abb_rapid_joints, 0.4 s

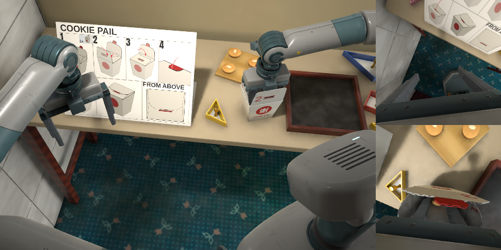R joints 108 48 -110 119 -83 78 -96, 526 -242 36, 0 0 -100, -27 -96 0, 44. L joints 115 48 -96 102 109 -98 55, 576 284 203, 0 0 -100, 0 -100 0, 128. Torso joints 544. Base. Camera -8 291 973, 51 -26 -82, -46 -89 0
T_ROB_R: MoveAbsJ [107.5,47.8,-110.4,118.8,-83.2,78.1,-96.4], vmax, fine, tool0;
T_ROB_R: g_MoveTo 44.4;
T_ROB_L: MoveAbsJ [114.6,48.0,-96.2,102.2,108.5,-98.3,54.6], vmax, fine, tool0;
T_ROB_L: g_MoveTo 128.0;
Set_torso [543.7];
Set_base [0.0,0.0,0.0];

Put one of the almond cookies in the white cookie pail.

T_ROB_R: MoveAbsJ [106.6,47.8,-110.7,118.9,-84.2,77.5,-96.1], vmax, fine, tool0;
T_ROB_R: g_MoveTo 59.4;
Set_base [-0.1,-0.1,0.0];
